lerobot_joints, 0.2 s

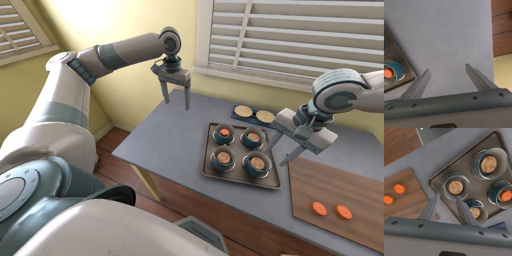R joints 115 33 -108 126 -76 75 -64, 468 -119 103, 1 1 -100, 47 88 1, 48. L joints 94 57 -80 112 97 -101 56, 544 329 127, 0 -1 -100, 0 100 -1, 103. Torso joints 638. Base. Camera 127 37 502, 61 31 -73, 45 -89 0
{"right_j1.pos": 114.9, "right_j2.pos": 33.1, "right_j3.pos": -108.1, "right_j4.pos": 125.9, "right_j5.pos": -75.7, "right_j6.pos": 74.7, "right_j7.pos": -64.0, "right_grip.pos": 38, "left_j1.pos": 94.3, "left_j2.pos": 57.4, "left_j3.pos": -80.3, "left_j4.pos": 112.3, "left_j5.pos": 97.1, "left_j6.pos": -100.9, "left_j7.pos": 55.8, "left_grip.pos": 80, "t1.pos": 637.9, "forward.pos": 0.0, "left.pos": 0.0, "turn_left.pos": 0.0}

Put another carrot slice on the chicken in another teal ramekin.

{"right_j1.pos": 115.4, "right_j2.pos": 42.3, "right_j3.pos": -110.8, "right_j4.pos": 132.9, "right_j5.pos": -78.6, "right_j6.pos": 75.3, "right_j7.pos": -66.0, "right_grip.pos": 38, "left_j1.pos": 94.3, "left_j2.pos": 57.4, "left_j3.pos": -80.4, "left_j4.pos": 112.3, "left_j5.pos": 97.0, "left_j6.pos": -100.9, "left_j7.pos": 55.8, "left_grip.pos": 80, "t1.pos": 637.9, "forward.pos": 0.0, "left.pos": 0.0, "turn_left.pos": 0.0}
